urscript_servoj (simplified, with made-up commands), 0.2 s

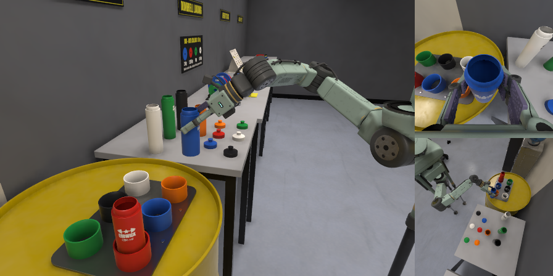R joints 42 109 -72 118 71 -68 -118, 764 227 194, 71 34 -61, 43 -90 0, 54. Torso joints 618. Base. Camera 342 811 452, 48 -79 -39, -85 -52 0
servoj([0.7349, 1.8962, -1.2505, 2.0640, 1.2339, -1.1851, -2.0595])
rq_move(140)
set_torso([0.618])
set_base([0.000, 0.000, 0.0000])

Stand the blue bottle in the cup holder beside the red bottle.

servoj([0.6111, 1.9076, -1.2869, 2.0274, 1.2187, -1.1669, -2.0492])
rq_move(170)
